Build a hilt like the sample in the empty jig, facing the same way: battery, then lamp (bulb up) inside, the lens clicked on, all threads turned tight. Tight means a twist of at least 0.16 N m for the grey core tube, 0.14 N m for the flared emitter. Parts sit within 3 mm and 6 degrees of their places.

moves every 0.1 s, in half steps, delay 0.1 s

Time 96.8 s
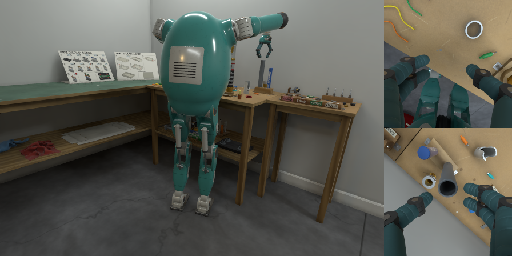C519 R637502701500600500402500480044t500469645i512530647m488530647e633451627 L517537686500600499600500490051t500535646i512466647m488466646e445477699

L410536554502468501500
L410536554502468501500
L409536553500468500500
L409536553500466500500
L409538553500468500500
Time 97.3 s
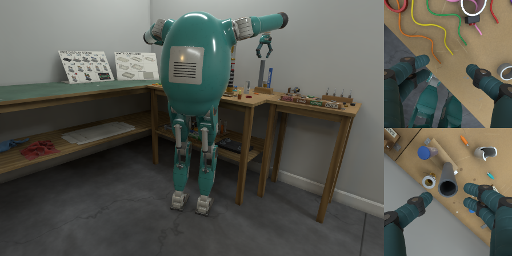C519 R637502701500600500402500480044t500469645i512530647m488530647e633451627 L493547700500600500598500521051t500535646i512466647m488466646e420478692

L412540552500470500500
L414544552500476500500
L419546548502484501500e465498477
L440544535502490501500
L463536521
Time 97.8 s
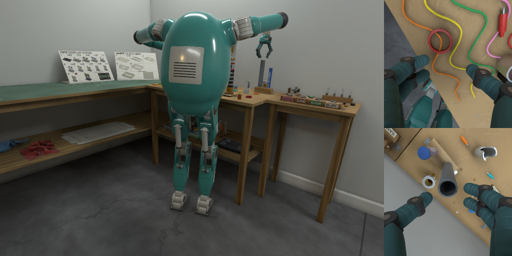C519 R637502701500600500402500480044t500469645i512530647m488530647e633451627 L470558713500600500590500544051t500535646i512466647m488466646e406478683

L485518512
L496508502
hold
hold
hold
